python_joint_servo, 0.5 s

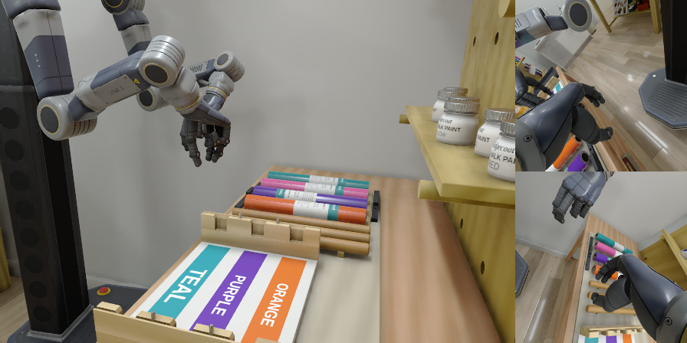R joints 12 19 6 91 38 -102 -72, 458 -198 174, 1 3 -100, 42 91 3, 27, tips 15 26 124, 23 67 125, 6 67 125, -10 40 66, -22 39 60. L joints -2 20 -16 86 45 -106 -87, 370 21 149, 0 -2 -100, 44 90 -2, 51, tips 14 -14 124, 23 -80 125, 7 -80 125, -10 -40 66, -21 -39 60. Torso joints 665. Base. Camera 707 -980 395, -16 94 -29, 98 17 2
right.servo_j([0.216, 0.340, 0.098, 1.584, 0.655, -1.773, -1.257])
right.gripper.move(0.027)
right.move_thumb(0.015, 0.026, 0.124)
right.move_index(0.023, 0.067, 0.125)
right.move_middle(0.006, 0.067, 0.125)
right.move_ring(-0.010, 0.040, 0.066)
right.move_little(-0.022, 0.039, 0.060)
left.servo_j([-0.040, 0.348, -0.273, 1.500, 0.785, -1.857, -1.513])
left.gripper.move(0.051)
left.move_thumb(0.014, -0.014, 0.124)
left.move_index(0.023, -0.080, 0.125)
left.move_middle(0.007, -0.080, 0.125)
left.move_ring(-0.010, -0.040, 0.066)
left.move_little(-0.021, -0.039, 0.060)
torso.move(0.665)
base.move(0.000, 0.000, 0.000)

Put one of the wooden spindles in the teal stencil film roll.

right.servo_j([0.215, 0.334, 0.097, 1.595, 0.655, -1.775, -1.253])
right.move_thumb(0.015, 0.025, 0.124)
right.move_index(0.024, 0.067, 0.125)
right.move_middle(0.006, 0.068, 0.125)
right.move_little(-0.021, 0.039, 0.060)
left.servo_j([-0.038, 0.342, -0.272, 1.510, 0.785, -1.861, -1.513])
left.gripper.move(0.052)
left.move_thumb(0.015, -0.014, 0.124)
left.move_index(0.023, -0.081, 0.125)
base.move(0.113, -0.083, 0.199)
